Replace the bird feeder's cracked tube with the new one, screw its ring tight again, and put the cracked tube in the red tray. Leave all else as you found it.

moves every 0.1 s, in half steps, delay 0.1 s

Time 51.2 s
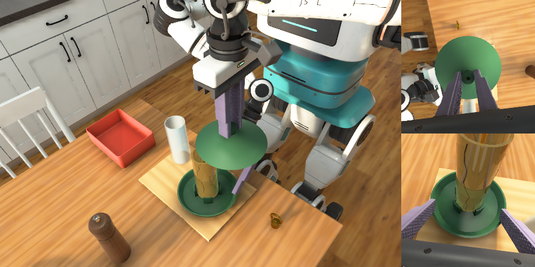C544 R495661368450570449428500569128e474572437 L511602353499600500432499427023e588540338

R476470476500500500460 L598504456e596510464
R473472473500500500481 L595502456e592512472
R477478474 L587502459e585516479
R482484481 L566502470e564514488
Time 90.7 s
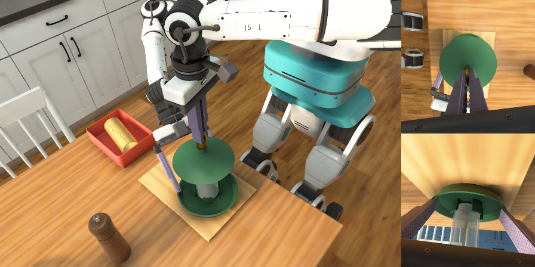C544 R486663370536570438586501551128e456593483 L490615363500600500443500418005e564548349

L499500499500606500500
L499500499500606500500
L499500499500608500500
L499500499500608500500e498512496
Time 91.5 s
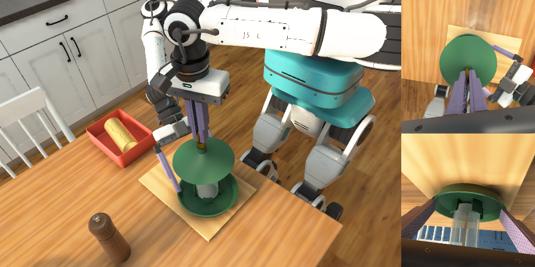C544 R486663370536570438586501551128e456593483 L490615363500600500420500560005e563554347

L499502499500608500500
L499500499500608500500e500508497
L497502500500608500500
L497502500500606500500
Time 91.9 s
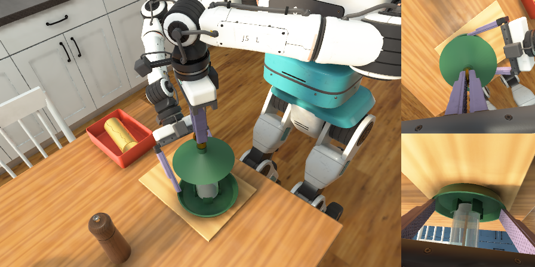C544 R486663370536570438586501551128e456593483 L490615363500600500488500599005e562556346

L497502500500608500500e499508499
L497502500500608500500
L497502500501608501500
L497502500501608501500e500508497
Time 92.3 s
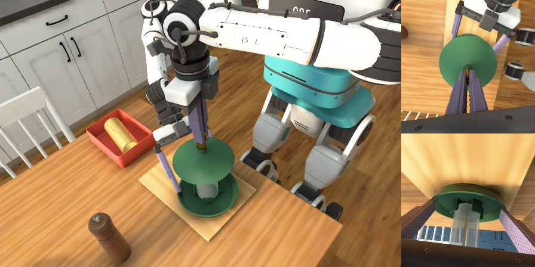C544 R486663370536570438586501551128e456593483 L490615363500600500563500577005e562559345

L497502500500608500500
L497502500500608500500
L499502501501608501500e498508496
L499502501500608500500
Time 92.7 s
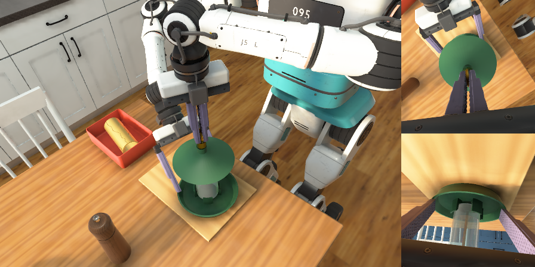C544 R486663370536570438586501551128e456593483 L490615363500600500600500507005e562560345

L499502501500608500500
L499502501500608500500e499506499
L499502501500608500500
L499502501500608500500
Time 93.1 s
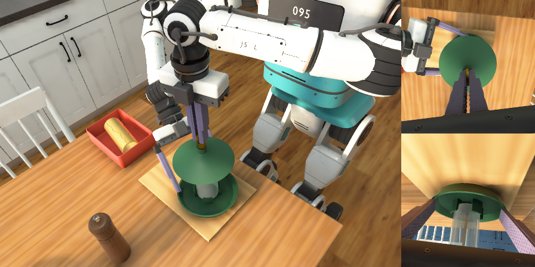C544 R486663370536570438586501551128e456593483 L490615363500600500574500433005e561562345

L500502500500608500500e501502499
L500502500500600500540
L500502500500564500540
L500502500500524500540
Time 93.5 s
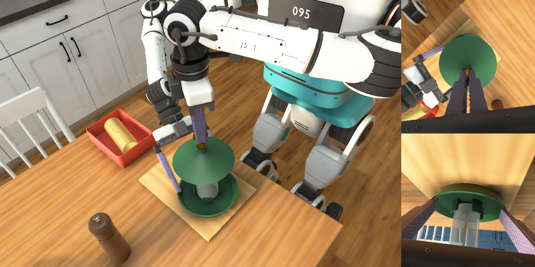C544 R486663370536570438586501551128e456593483 L490615363500600500509500400005e561563345

L500502500500504500540
L499500499500498500525
hold
L499500499500492500500
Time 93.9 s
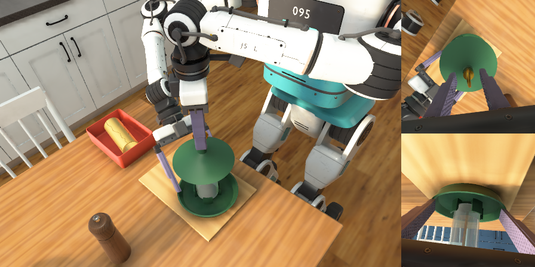C544 R486663370536570438586501551128e456593483 L490615363500600500505500400047e561563345

L499502499500456500500
L499502499500416500500
L499502499500396500500e501492501
L499502499500392500500
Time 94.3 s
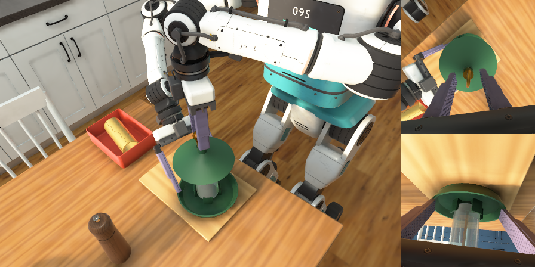C544 R486663370536570438586501551128e456593483 L490616363500600500545500411047e561562345

L500500500501392499500
L501502499501392499500e501492501
L499502499500392500500
L499500499500392500500
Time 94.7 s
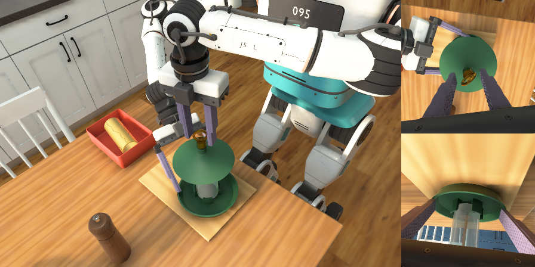C544 R486663370536570438586501551128e456593483 L490616363500600500596500472047e561561345

L499500499500392500500e501490501
L499500499500392500500
L499502499500394500500
L499502499500394500500e503490503
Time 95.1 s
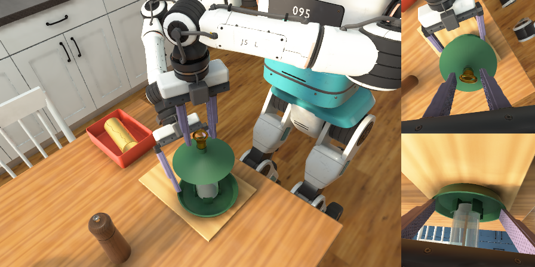C544 R486663370536570438586501551128e456593483 L490615363500600500586500550047e562559345

L500502500500392500500
L500500500500392500500
L500502497501392499500e502488504
L499500499501392499500
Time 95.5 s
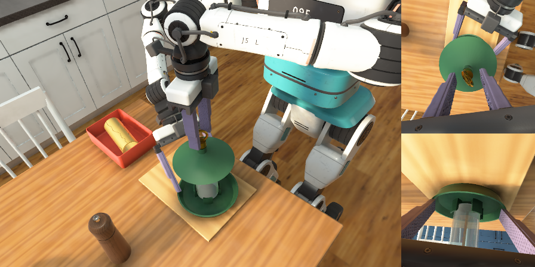C544 R486663370536570438586501551128e456593483 L490616363500600499523501597047e562557346

L497500500500392500500
L499502499500394500500e503488503
L501502499501394501500
L500500500500392500500
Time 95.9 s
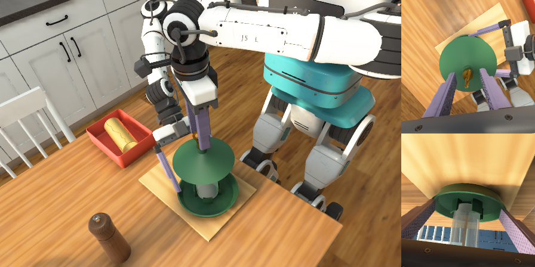C544 R486663370536570438586501551128e456593483 L490616363500600500446500584047e563554346

L499500499500392500500e503486505
L497502500500392500500
L499502499500392500500
L499502499501394501500e503484505
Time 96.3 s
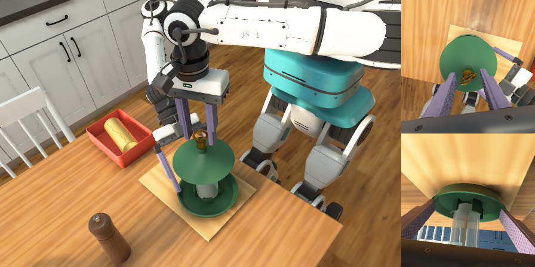C544 R486663370536570438586501551128e456593483 L490616363500600499402500518047e563552347

L500500497501394501500
L500500497500392500500
L499502499500392500500e501484508
L499502499500400500500
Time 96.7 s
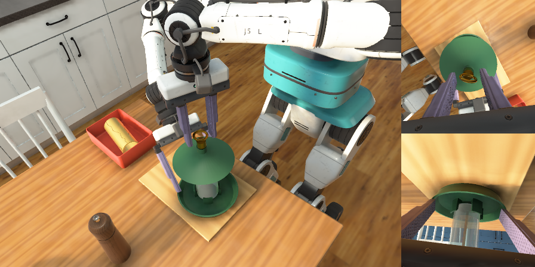C544 R486663370536570438586501551128e456593483 L490616363500600500419500442047e563548349

L500500500500438500500
L500500500500478500500
hold
L499502499500500500460
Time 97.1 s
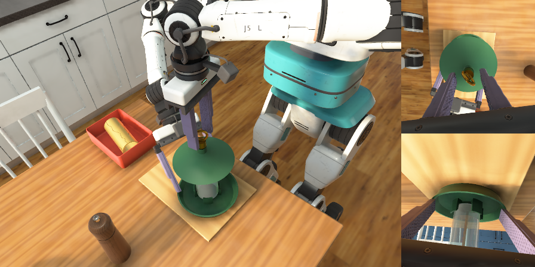C544 R486663370536570438586501551128e456593483 L490615363500600499447499415047e564547350

L499502499500500500460
L499502499500500500460
hold
L499500499501500499467
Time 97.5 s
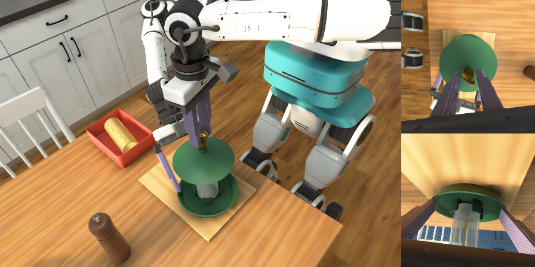C544 R486663370536570438586500551128e456593483 L490615363500600499447499415012e564547350

hold
hold
hold
hold
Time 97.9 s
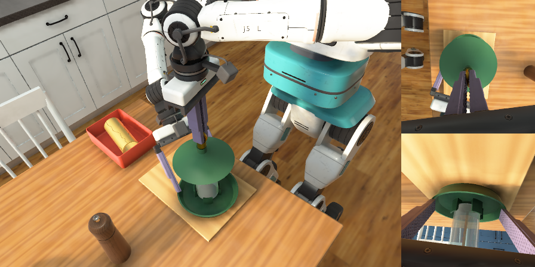C544 R486663370536570438586501551128e456593483 L490615363500600500447500415005e563548350

hold
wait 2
L500500500501546501500
L500500500501590501500e499510492
L499500499500606500500
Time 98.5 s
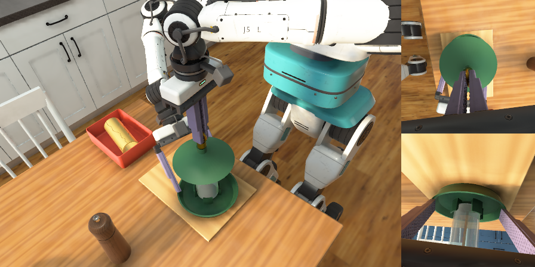C544 R486663370536570438586501551128e456593483 L490615363500600500422500437005e563549349

L499500499500608500500
L499500499500608500500e500512494
L499500499500608500500
L499500499500608500500
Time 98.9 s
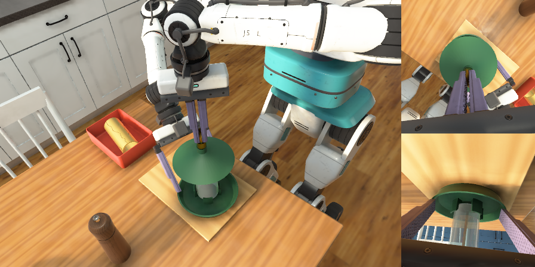C544 R486663370536570438586501551128e456593483 L490616363500600499401500513005e563552347

L499500499500608500500e497512495
L499500499500608500500
L499500499500608500500
L499500499500608500500e500508497
